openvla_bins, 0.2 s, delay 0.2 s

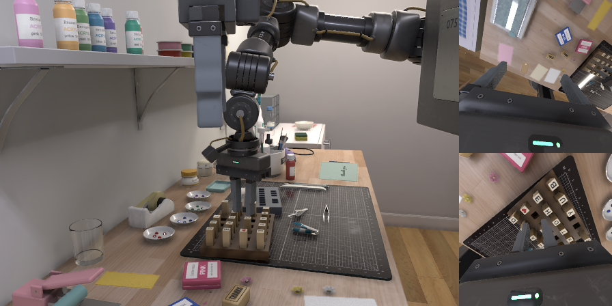R 31 118 814, 3 98 22, -80 -11 60, 24. L -16 -46 376, 2 98 22, 2 -22 98, 110. Base. Camera 1106, -2 -98 -22

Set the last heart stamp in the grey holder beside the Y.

128 133 125 128 109 124 56 128 128 128 128 128 128 255 128 128 128
